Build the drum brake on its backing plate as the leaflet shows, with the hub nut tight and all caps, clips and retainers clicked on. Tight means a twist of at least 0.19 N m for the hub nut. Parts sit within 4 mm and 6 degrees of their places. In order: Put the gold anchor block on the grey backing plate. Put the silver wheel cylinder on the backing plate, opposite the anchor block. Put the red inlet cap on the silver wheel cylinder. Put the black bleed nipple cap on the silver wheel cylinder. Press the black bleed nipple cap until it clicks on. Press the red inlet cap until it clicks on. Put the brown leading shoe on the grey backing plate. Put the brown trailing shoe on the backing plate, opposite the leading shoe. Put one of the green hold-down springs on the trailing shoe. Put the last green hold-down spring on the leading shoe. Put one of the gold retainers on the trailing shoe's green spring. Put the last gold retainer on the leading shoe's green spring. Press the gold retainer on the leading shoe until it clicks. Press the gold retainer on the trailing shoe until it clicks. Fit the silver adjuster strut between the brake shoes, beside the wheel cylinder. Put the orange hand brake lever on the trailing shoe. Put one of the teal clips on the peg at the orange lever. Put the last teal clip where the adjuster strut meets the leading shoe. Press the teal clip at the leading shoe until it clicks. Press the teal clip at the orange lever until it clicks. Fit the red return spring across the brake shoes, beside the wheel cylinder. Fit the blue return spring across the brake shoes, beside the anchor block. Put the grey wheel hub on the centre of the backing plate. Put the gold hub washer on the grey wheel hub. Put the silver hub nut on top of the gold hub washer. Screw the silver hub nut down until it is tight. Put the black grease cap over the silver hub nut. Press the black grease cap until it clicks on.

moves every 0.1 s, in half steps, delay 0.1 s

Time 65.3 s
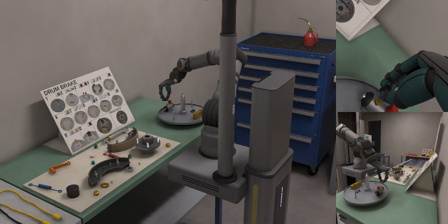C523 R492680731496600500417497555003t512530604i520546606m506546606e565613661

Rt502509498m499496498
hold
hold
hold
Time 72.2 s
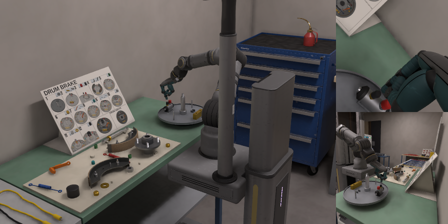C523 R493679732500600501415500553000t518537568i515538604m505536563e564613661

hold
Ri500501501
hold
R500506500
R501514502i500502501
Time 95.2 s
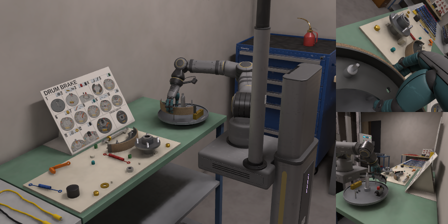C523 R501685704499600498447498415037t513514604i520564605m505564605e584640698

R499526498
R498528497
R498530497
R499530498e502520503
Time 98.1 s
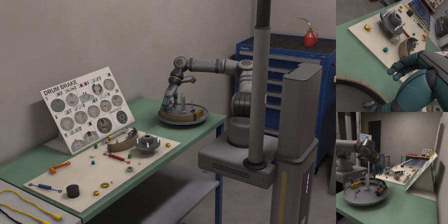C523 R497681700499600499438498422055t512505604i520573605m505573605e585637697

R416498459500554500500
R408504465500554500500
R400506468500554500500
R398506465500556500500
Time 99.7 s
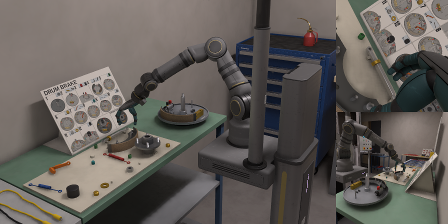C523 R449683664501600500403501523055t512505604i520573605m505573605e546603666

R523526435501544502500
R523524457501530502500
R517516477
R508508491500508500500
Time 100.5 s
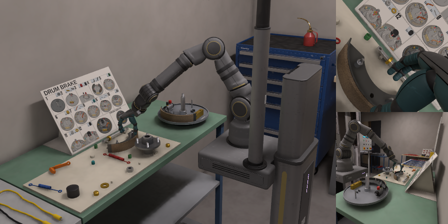C523 R452687652500600500413500549055t512505604i520573605m505573605e542599652

R503540500
R503554500
R503556500e474520509
R501548502
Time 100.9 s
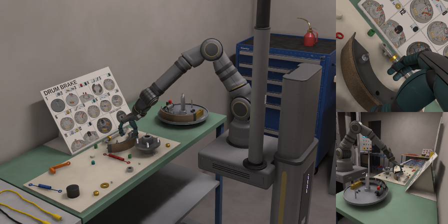C523 R452692652500600500413500549055t512505604i520573605m505573605e540600652

R501538502
R500524500
hold
hold
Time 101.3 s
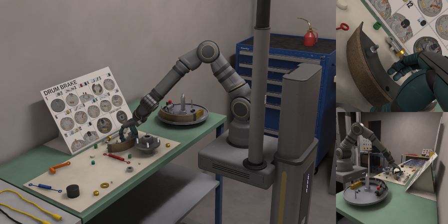C523 R452698652500600500413500549055t512505604i520573605m505573605e537603654

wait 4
R501498504
hold
hold
hold
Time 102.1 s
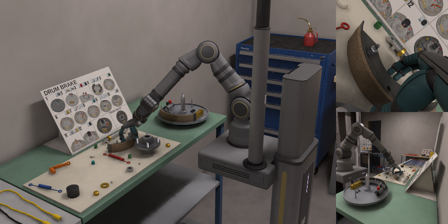C523 R452698652500600500413500549055t512505604i520573605m505573605e537603654

hold
Rt500506500i500495500m500495500
R501500502
Ri500495500m500495500
Rt500505500i500495500m500495500
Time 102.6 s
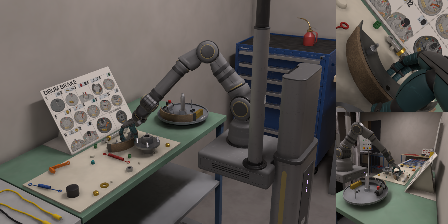C523 R452698652500600500413500549047t513510604i520569605m505569605e537603654

Rt500504500i500495500m500495500
Rt500504500i500495500m500495500
Rt501500500i500499500m500499500
Rt500505500i499498500m500498499
Rt501511498i499496499m500495498
Rt501515498i499494499m500494498
Rt501513498
Rt501514498i500492499m500492498
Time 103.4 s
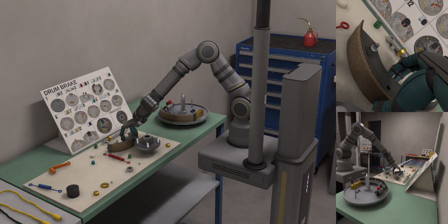C523 R452698652500600500413500549039t513513604i520565605m505565605e537603654

hold
hold
R496468505500498500500
R491440514500494500500
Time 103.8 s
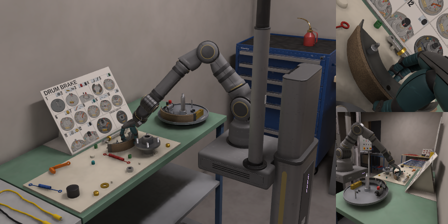C523 R452698652500600500413500549038t513513604i520564605m505564605e537603654

R474416545498484501500
R460410576498474501500
R450410606498466501500m500495499
R453414626500462500500
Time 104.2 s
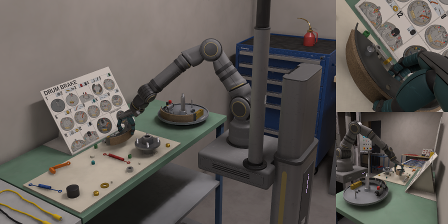C523 R448688658500600500409500541037t513514604i520564605m505562604e540601656

R469418637500460500500
R486422644500460503500e535556609
R519430644500458503500
R550440641500458503500
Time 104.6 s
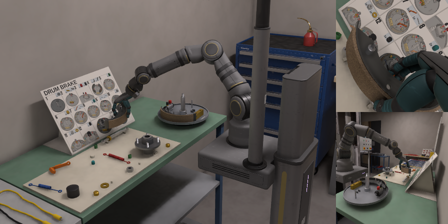C523 R443676678501600500403501523036t512514604i520564605m505562605e544607670

R579452633500458503500
R598462624500456503500
R612470613500456503500
R622474603501456502500e595546556
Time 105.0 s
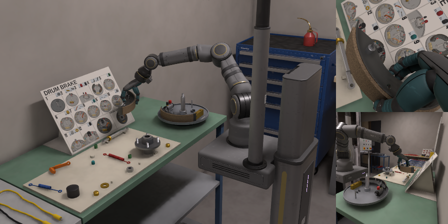C523 R454669698500600500400500501035t512515604i520564605m505562605e555614684

R630476592500454500500
R638476581500454500500
R643474569500452500500
R649474560500450500500
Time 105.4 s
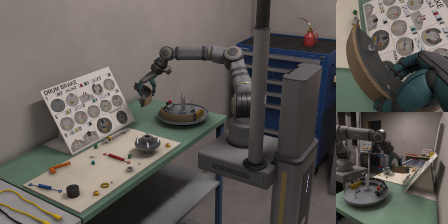C523 R473666712500600500402500479035t512515604i520564605m505561605e569621691

R652474547500446500500
R650476539499444498500
R645480538499444498500
R635486545500444497500
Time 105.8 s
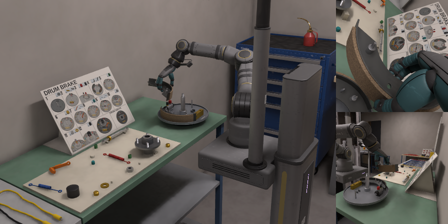C523 R495662720499600500411499453035t512515604i520564605m505561605e582625693

R621504563500444497500
R606522583500444497500
R594550594500446497500
R583572595500448497500t502512498i499493499m500498500
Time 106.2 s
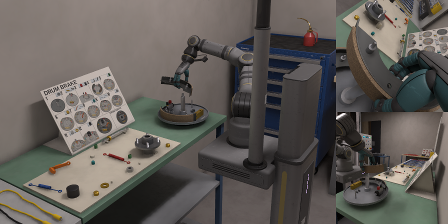C523 R514663730499600501428500431034t512516604i520564605m505561605e586629695

R567584577500458497500
R549582558499468496500
R530562533499480496500
hold
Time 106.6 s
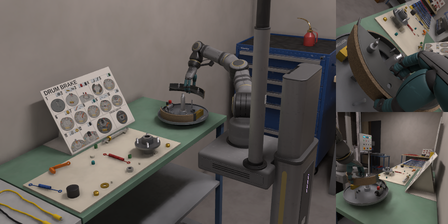C523 R524675742499600500444499417034t513516604i520564605m505561605e577637698

hold
hold
hold
hold
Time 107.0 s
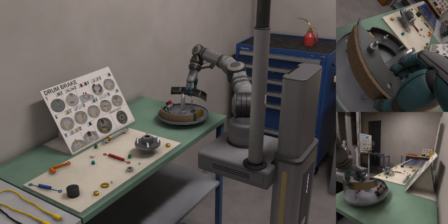C523 R526678743500600500447500415034t513516604i520564605m505561605e574640699

hold
hold
R499496498
R498496497
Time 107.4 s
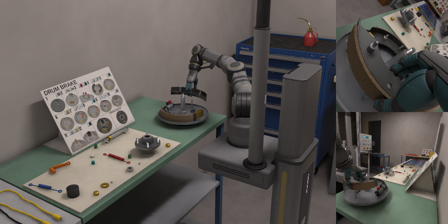C523 R525678743501600500447500415034t513516604i520564605m505561605e574640699

hold
hold
hold
hold
R498498501510504487500e506494498
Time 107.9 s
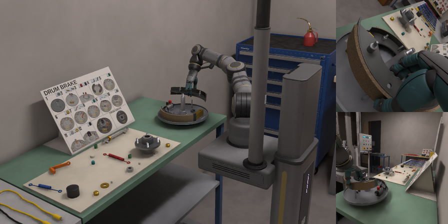C523 R525678743501600500447500415034t513516604i520564605m505561605e574640699

R498498504519506478500
R498498504519506478500
R500496503513504485500
R500496500
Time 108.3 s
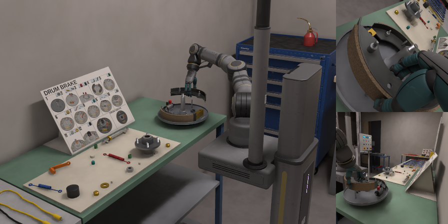C523 R525678744510599507446511417034t513516604i520564605m505561605e574638699

hold
hold
hold
R499516498t502514497i499490499m499495499
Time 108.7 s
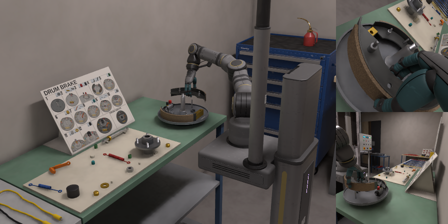C523 R525678744512599509445514417034t513516604i520564605m505561605e575637699

R500534497
R500544497
R502540499
R500530500
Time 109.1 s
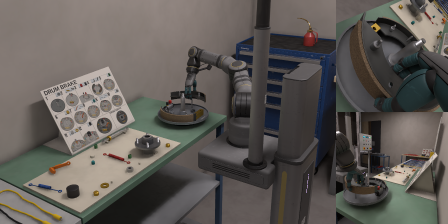C523 R525683744512599509445514417030t513518604i520562605m505559605e576639699

R500524500
R500526500t501514497i499491498
R501528502
R501530502
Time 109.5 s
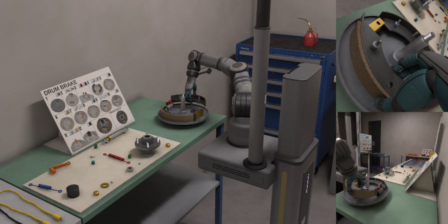C523 R525688744512599509445514417030t513518604i520562605m505558605e577640699

R500530500503500500500
R499524498
R498518497
hold
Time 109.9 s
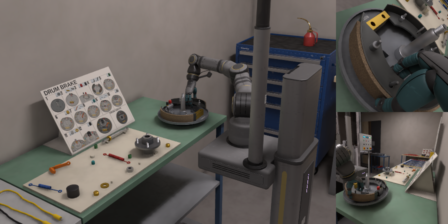C523 R526692744512599510445515418030t513518604i520561605m505558605e578642699

hold
hold
hold
R502498499t501510498i500494499
